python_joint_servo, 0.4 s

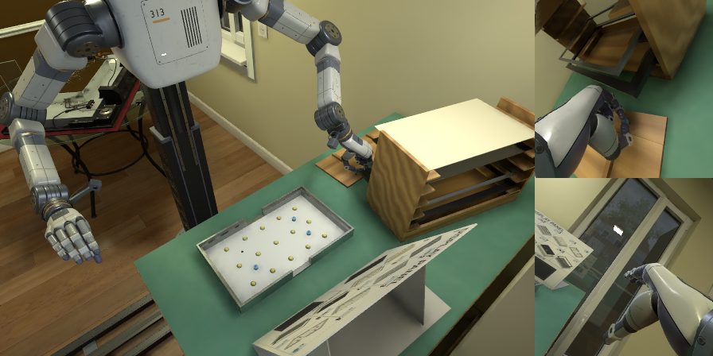R joints -42 34 20 111 10 19 28, 418 -420 172, 82 7 -57, 57 5 82, 96, tips 15 -12 123, 21 106 124, 4 106 125, -13 107 122, -28 104 102. L joints 29 54 -63 99 13 -70 96, 500 353 16, 0 0 -100, -77 -64 0, 2, tips 17 -34 106, 19 -56 108, 6 -45 63, -10 -43 56, -22 -42 51. Torso joints 880. Base. Camera 993 -363 763, -60 43 -68, 62 79 -5
right.servo_j([-0.739, 0.588, 0.346, 1.930, 0.174, 0.326, 0.494])
right.gripper.move(0.096)
right.move_thumb(0.015, -0.012, 0.123)
right.move_index(0.021, 0.106, 0.124)
right.move_middle(0.004, 0.106, 0.125)
right.move_ring(-0.013, 0.107, 0.122)
right.move_little(-0.028, 0.104, 0.102)
left.servo_j([0.500, 0.946, -1.100, 1.732, 0.229, -1.228, 1.683])
left.gripper.move(0.002)
left.move_thumb(0.017, -0.034, 0.106)
left.move_index(0.019, -0.056, 0.108)
left.move_middle(0.006, -0.045, 0.063)
left.move_ring(-0.010, -0.043, 0.056)
left.move_little(-0.022, -0.042, 0.051)
torso.move(0.880)
base.move(0.000, 0.000, 0.000)

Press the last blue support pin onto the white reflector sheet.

left.servo_j([0.455, 0.993, -1.095, 1.826, 0.209, -1.260, 1.724])
left.gripper.move(0.000)
left.move_thumb(0.018, -0.039, 0.104)
left.move_index(0.020, -0.050, 0.105)
left.move_little(-0.022, -0.042, 0.052)
